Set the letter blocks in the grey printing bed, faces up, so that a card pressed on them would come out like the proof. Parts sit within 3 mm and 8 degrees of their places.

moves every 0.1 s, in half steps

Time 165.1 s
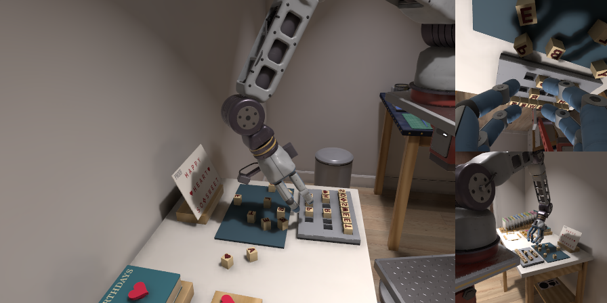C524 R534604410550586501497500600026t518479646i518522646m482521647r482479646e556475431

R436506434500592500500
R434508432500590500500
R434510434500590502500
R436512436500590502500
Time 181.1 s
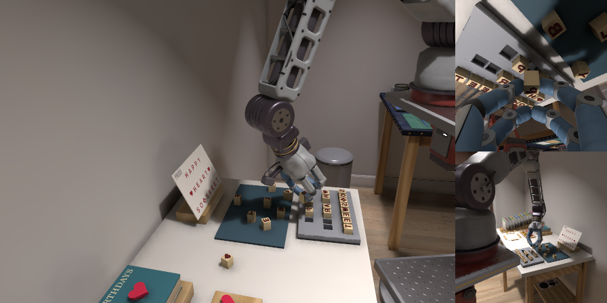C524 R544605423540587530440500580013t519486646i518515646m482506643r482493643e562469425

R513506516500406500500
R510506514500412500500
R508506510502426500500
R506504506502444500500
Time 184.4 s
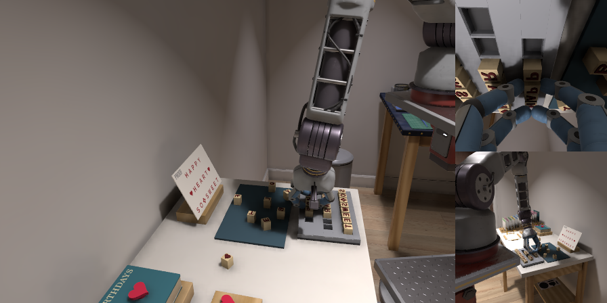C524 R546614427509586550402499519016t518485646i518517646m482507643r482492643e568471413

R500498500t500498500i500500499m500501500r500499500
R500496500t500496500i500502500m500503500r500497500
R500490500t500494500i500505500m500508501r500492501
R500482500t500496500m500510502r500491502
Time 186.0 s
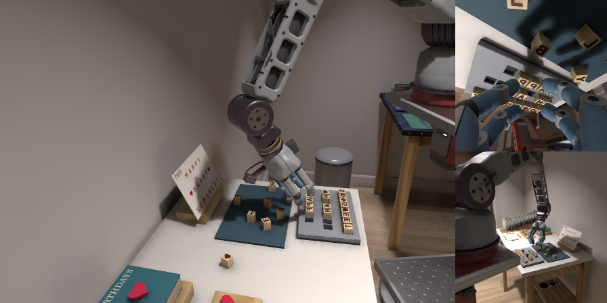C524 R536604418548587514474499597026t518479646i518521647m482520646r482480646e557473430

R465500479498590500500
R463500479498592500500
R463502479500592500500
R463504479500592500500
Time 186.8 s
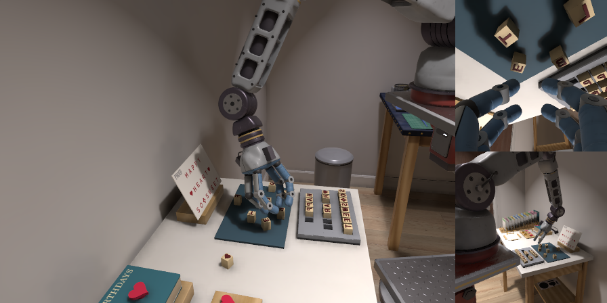C524 R521606408527587458585500553026t518479646i518521647m482520646r482480646e553471446

R476508489500556500500
R482506493500538502500
R492502496500520502500
hold
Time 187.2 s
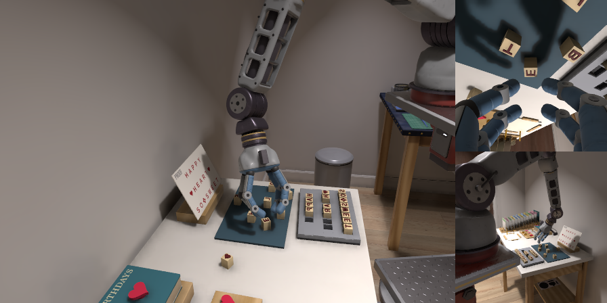C524 R516607406513587452597500525026t518479646i518521647m482520646r482480646e553470446

hold
R500512498498500500500
R500522496498502500500
R502530498
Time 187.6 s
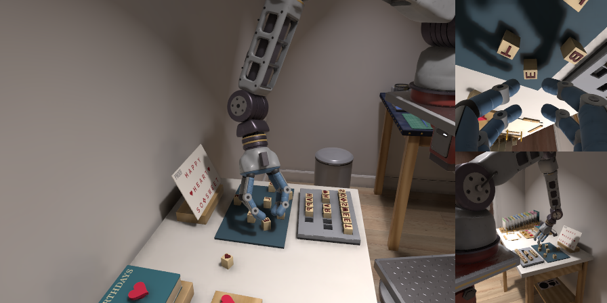C524 R516609406512586451597500524026t518479646i518521647m482520646r482480646e552472446

R502528500
R500524500
R498516500
R500508500
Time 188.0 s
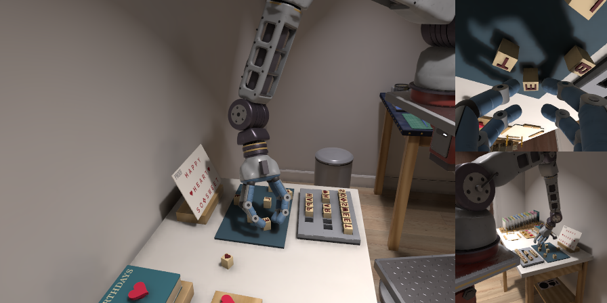C524 R516614406512586451597500524026t518479646i518521647m482520646r482480646e551475446

R500504500
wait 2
R500502500t500503500i500496500m500497500r500503500
Rt500504500i500494500m500496500r500504500
Rt500504500m500495500r500504500
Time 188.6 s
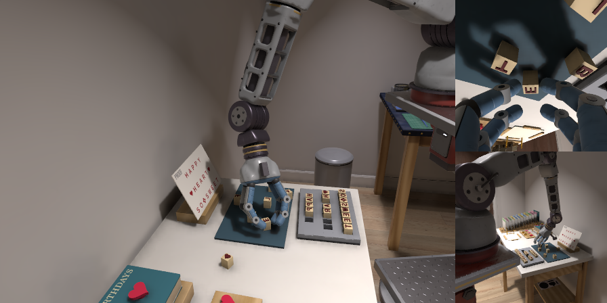C524 R516615406512586451597500524020t518482646i518518647m482518646r482482646e551476446

R500498500t500504500i500494499m500495500r500504500
Rt500504500m500496500r500504500
R500494500t500502499m500498499r500502499
R500486500t500505497i500491496m500494497r500506497
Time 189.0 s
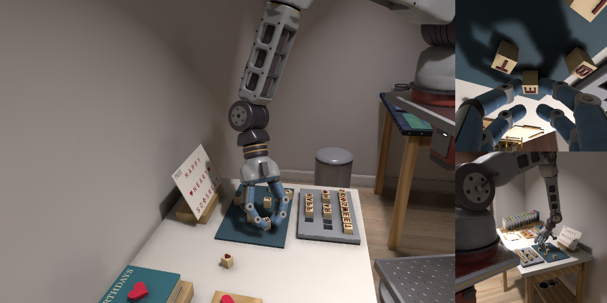C524 R516614406512586451597500524015t518484647i518515647m482514646r482486646e551476446

R500474500t500508496i500486494m500490495r500510495
R500464500m500491496r500509496
R502458500502498500500t500508497r500506498
R508470504502488500500
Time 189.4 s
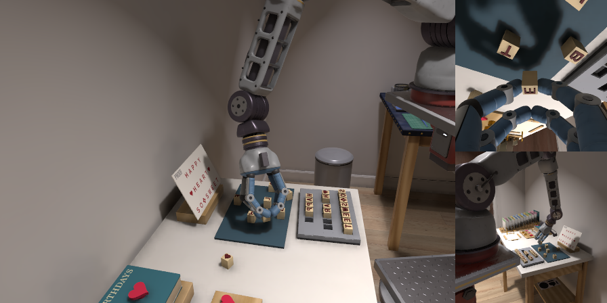C524 R517608406512587452597500524013t518485646i518514646m482506643r482493642e553470446

R516484505500474500500m500497499
R526492511500452500500
R539488517500434500500
R547488520500420498500
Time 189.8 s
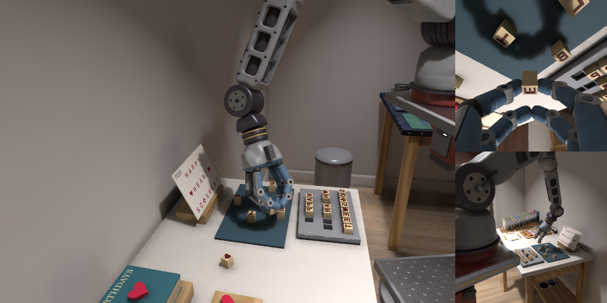C524 R522605408525587457585501552013t518485646i518514646m482507643r482493643e554469446

R551490524500412498500
R551492524502410500500
R551492526502410500500
R551494524500410500500
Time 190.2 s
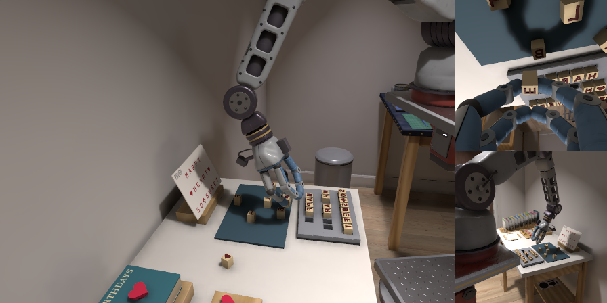C524 R533603414545587481539500592013t518485646i518514646m482507643r482493643e555469441

R551498526500410498500
R549500524502410498500
R549502524502410500500
R547504524500410500500
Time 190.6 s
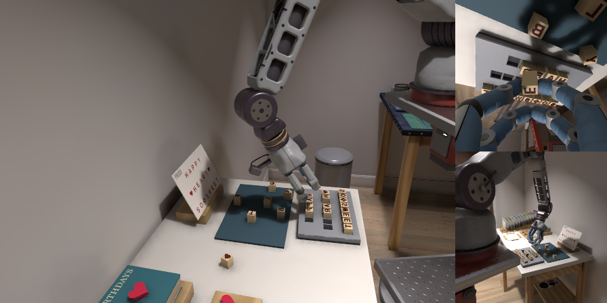C524 R543603420548587512477500597013t518485646i518514646m482507643r482493643e559468431

R547506524500410500500
R545510522502410500500
R545510522502410500500
R541512521502416500500
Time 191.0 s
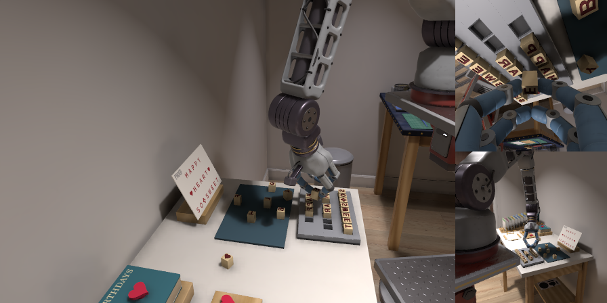C524 R552604426532587538423500564013t518485646i518514646m482507643r482493643e567464421

R537510519500426500500
R526510513500444500500
R518506509500462500500
R508504504500482500500
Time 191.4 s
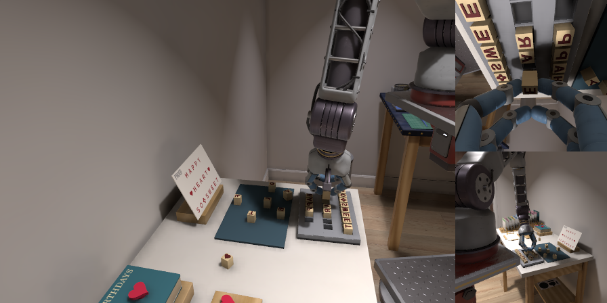C524 R557606429514587548404500527013t518485646i518514646m482507643r482493643e572462415

R504500502500494500500
R500500500
hold
R500502500
R498508502500502498500
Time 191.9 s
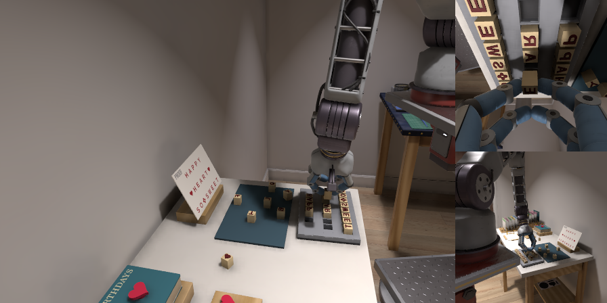C524 R558606429512587549403500524013t518485646i518514646m482507643r482493643e573462415

R498516502500502496500
R498524502
R500526502
R500522502
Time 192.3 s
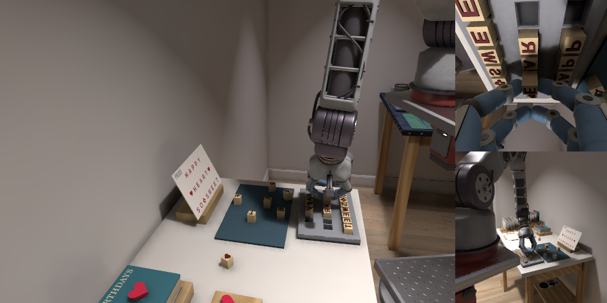C524 R558611430514586548403502525013t518485646i518514646m482507643r482493643e570466414

R500520500
R500516498
R500512498
R500506500
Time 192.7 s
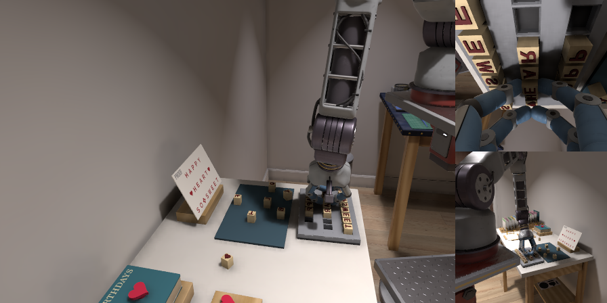C524 R558614430514586548403502525013t518485646i518514646m482507643r482493643e569468413

hold
hold
R500502500t500507498i500491497r500502499
Rt500502499i500497499m500499500r500501500
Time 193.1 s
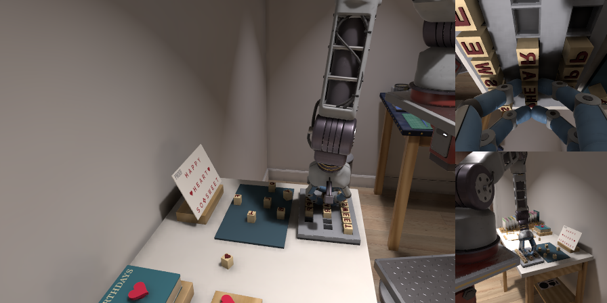C524 R558614430514586548403502525013t518484646i518514646m482507643r482493643e569469413

Rt500499500i500501500m500501500r500499500
hold
R500500500i500501500m500501500r500499500
R500498500t500499500i500502500m500501500r500499500
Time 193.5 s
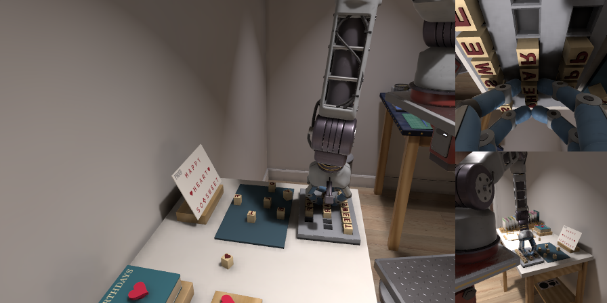C524 R558614430514586548403502525016t518483646i518515646m482508643r482492643e569469413

R500490502t500497499i500504500m500503500r500497500
R500480502t500497499i500505500m500503500r500497500
R500472500t500498500m500506501r500494501
R498468498500498500500m500508502r500492502
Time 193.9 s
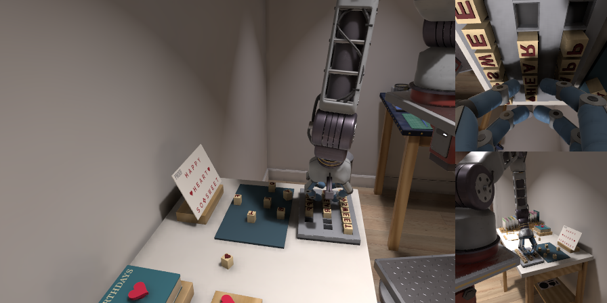C524 R558611430514586548403502525024t518480645i518519646m482511643r482489643e570466414

R486474496500486500500t500500501m500508503r500492503
R466482493500470500500i500501501m500506503r500494503
R438484488502448500500m500504502r500496502
R413482485502426502500
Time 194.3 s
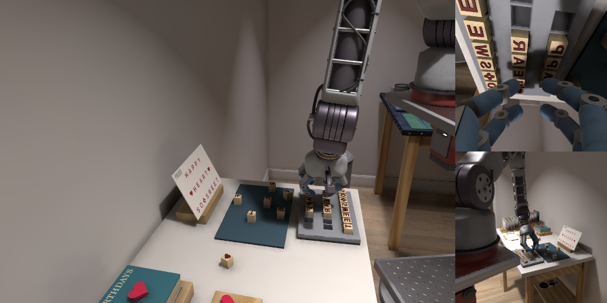C524 R551606429504586550400502506025t518480646i518521647m482519647r482481647e572462414

R395482480500410502500
R385488476498402502500t500499500m500501500r500499500
R381496474498400502500
R383504474500400502500
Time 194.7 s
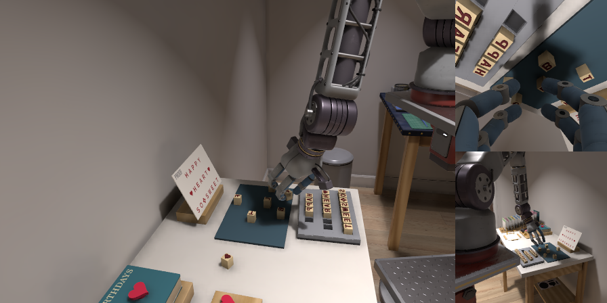C524 R527604424472587542417501444026t518479646i518521647m482520647r482479647e572461416

R393510474500406502500
R407514477498416502500
R429514482498436500500
R452514488498456500500
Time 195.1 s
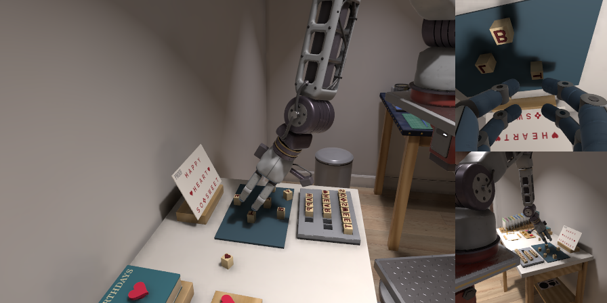C524 R508606419454586520461500408026t518479646i518521647m482521647r482479647e566464423

R476508493500476500500
hold
hold
hold
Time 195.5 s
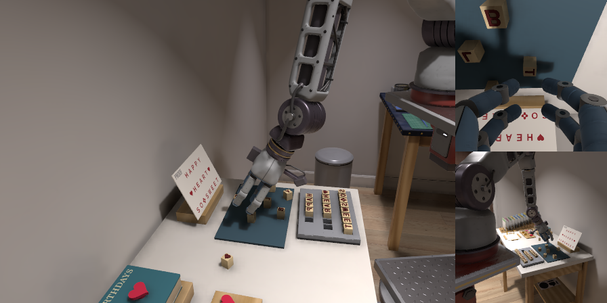C524 R505607418452587515471501404026t518479646i518521647m482521647r482479647e565465424

R498510502498506500500
R500522504498510500500
R500530504500510500500
R502530502
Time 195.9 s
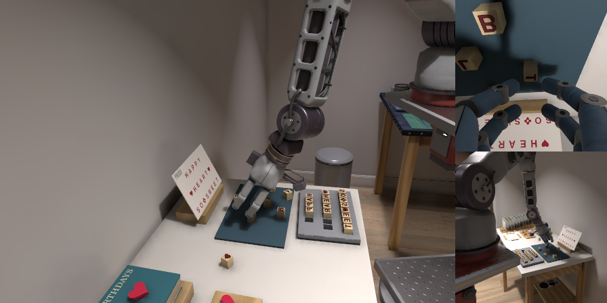C524 R505611419453587517466500406026t518479646i518521647m482521647r482479647e563468423

R500524500
R498516500
R498508500
hold
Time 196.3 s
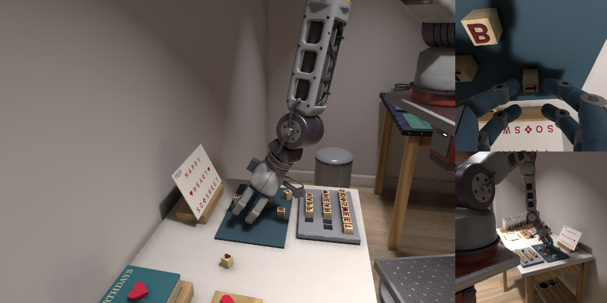C524 R504614419453587517466500406026t518479646i518521647m482521647r482479647e562471422

hold
hold
R502500498t500503500i500496500m500496500r500504500
R502502498t500504500i500494500m500495500r500505500
Rt500504500m500495500r500505500
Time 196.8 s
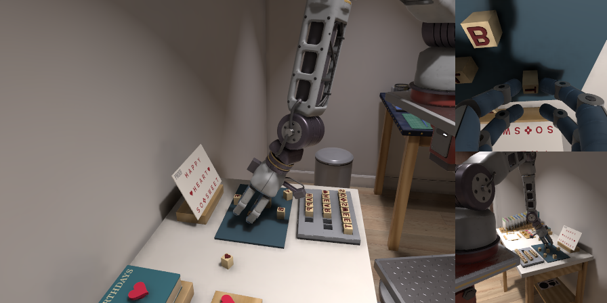C524 R505615418453587517466500406019t518482646i518517647m482517647r482483647e562471422

R500500500t500504500i500495500m500494500r500506500
R500496500t500504500i500496500m500496500r500504500
R500494500t500501500i500498499m500499499r500501499
R500486500t500503499i500493497m500495498r500505498
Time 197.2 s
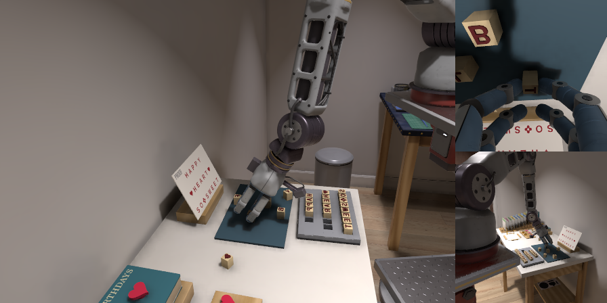C524 R505614418453587517466500406016t518484647i518515647m482513646r482487646e562471422

R500474500t500507497i500488495m500491496r500509496
R500462500t500509496i500486494m500488495r500512495
R502460500i500487495m500492496r500508496
R514468500500512500500t500510497i500486495m500494498r500506498
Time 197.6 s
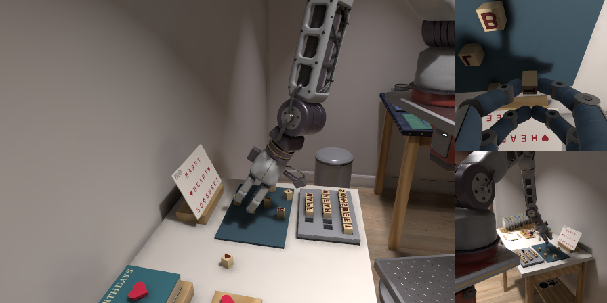C524 R505607419453587517465500406013t518484646i518514646m482506643r482494643e565465423

R530480497500528500500m500494498
R556484492500552500500
R578484491500572500500
R596486489500586500500
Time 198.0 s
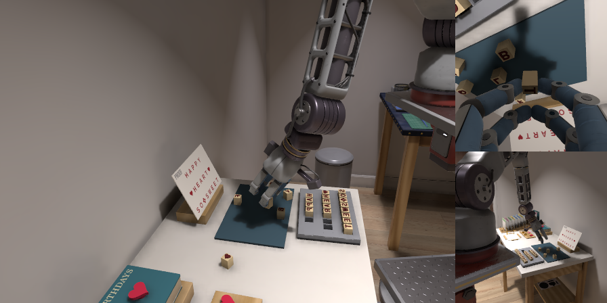C524 R518603418463586534432499427013t518485647i518514647m482506644r482494644e570462418

R604492488500594500500
R610500486500596498500
R610508486500596498500t500508496i500487495m500495498r500505498
R602514486500590498500m500496498
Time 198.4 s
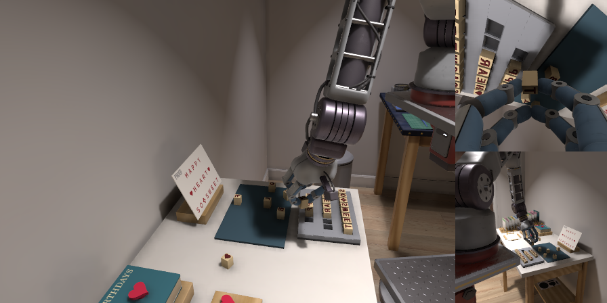C524 R540603415491587549401499484013t518485646i518514647m482506644r482494644e576463410

R590518487500582500500
R568518492500562500500t500509497i500486495m500494498
R546514492500542498500m500494497r500506497
R522508497500522498500
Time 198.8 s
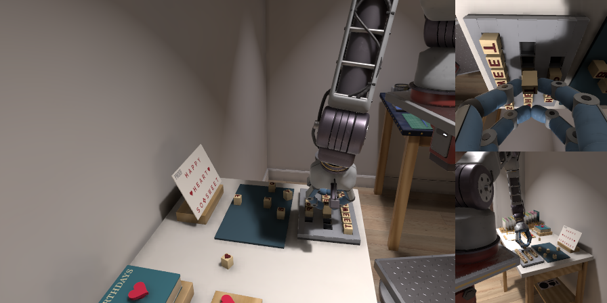C524 R553606413511587549403500523013t518484646i518514647m482506644r482494644e576465407

hold
R500500500500502500500t500510496
hold
R500502500
R498508500500500498500
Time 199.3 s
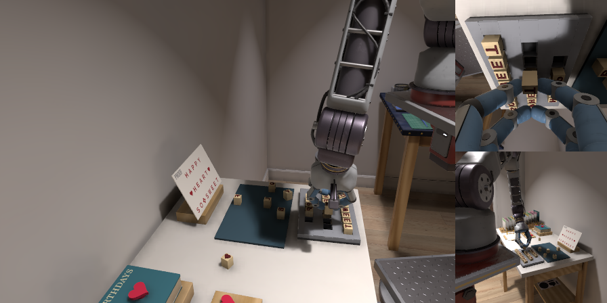C524 R554607413512587549403500524013t518485646i518514647m482506644r482494644e576466407

R498516498500500496500
R498522498
R500524500
R500522500
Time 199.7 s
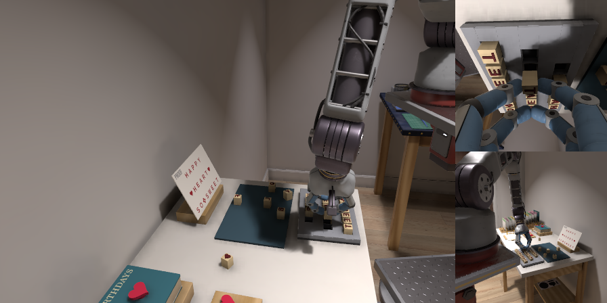C524 R553610413514586549403501524013t518485646i518514647m482506644r482494644e574469406

R500520500
R500516498
R500512500
hold
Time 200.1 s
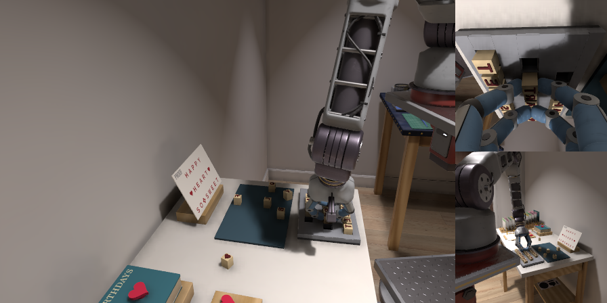C524 R553614413514586549403501525013t518485646i518514647m482506644r482494644e573472405

R500502502
hold
hold
R500502500t500505499i500493498m500497499r500503499
Rt500501500i500499500m500499500r500501500
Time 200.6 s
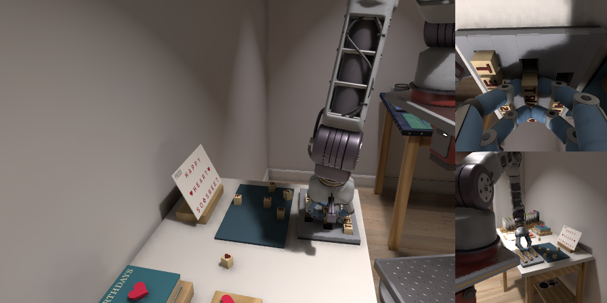C524 R553614413513586549403501525013t518484647i518514647m482506644r482494644e573472405

Rt500499500i500501500m500501500r500499500
hold
R500500500t500500499i500502500m500501499r500499499
R500498500t500500499i500502500m500501500r500499500
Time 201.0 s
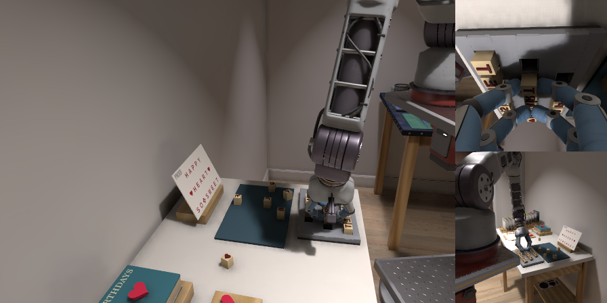C524 R553614413513586549403501525016t518482647i518514647m482508644r482492644e573472405

R500490500t500496499i500507500m500505500r500495500
R500482500t500495500i500507500m500510502r500490502
R500472500i500505500m500510502r500490502
R498470498500502500500t500499500i500502500m500508502r500492502
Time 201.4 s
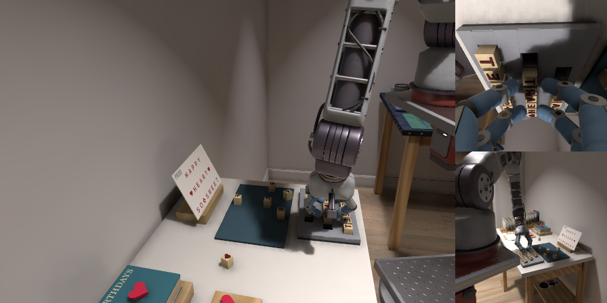C524 R553611413514586549403501524027t518478646i518521647m482516645r482484645e574470406

R488474492500512500500t500501500m500505501r500495501
R474486487500528500500
R451488478500548500500
R433488468500566500500
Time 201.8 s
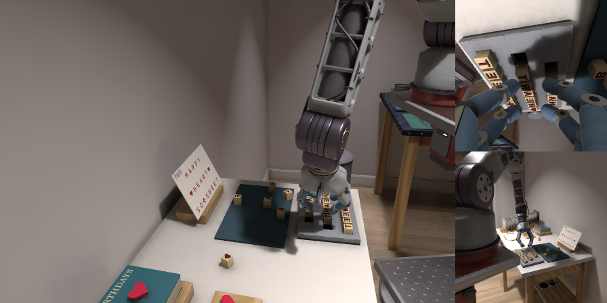C524 R549607410522586545409501542027t518479646i518522647m482520646r482480646e571470409

R419486459500580500500
R412488453500588500500
R410492451500590500500
R408496451500590500500
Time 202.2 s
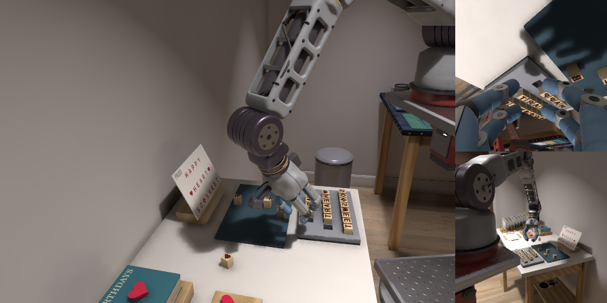C524 R532604401544586526448501585027t518479646i518522647m482520646r482480646e560481417

R408500451500590502500
R406504451500590502500
R406510449500590502500
R406514451498588500500
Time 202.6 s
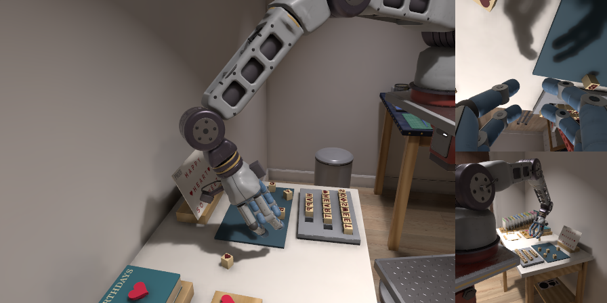C524 R513605390550586496508500600027t518479646i518522647m482520646r482480646e552496424

R412514455498582500500
R423516461500574502500
R441514468500558502500
R459512477500540502500
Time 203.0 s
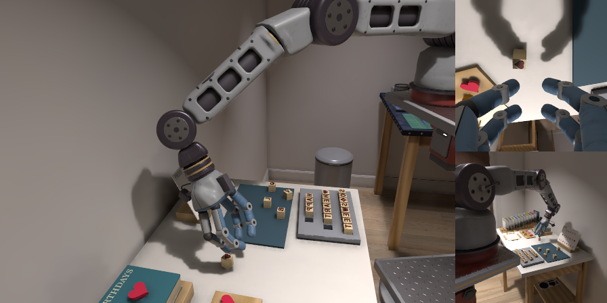C524 R497607381542586472556500583027t518479646i518522647m482520646r482480646e548508429

R478506489500522502500
hold
hold
hold
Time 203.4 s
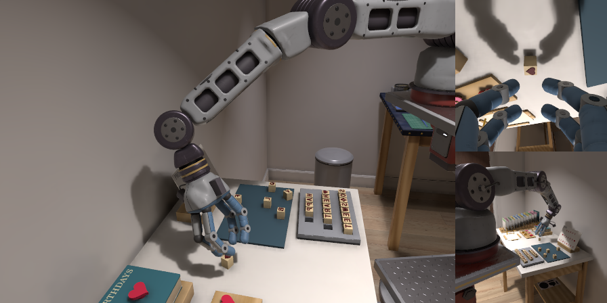C524 R494608379538587468564500577027t518479646i518522647m482520646r482480646e548509429

R502514498
R504526498
R504534498
R500530500
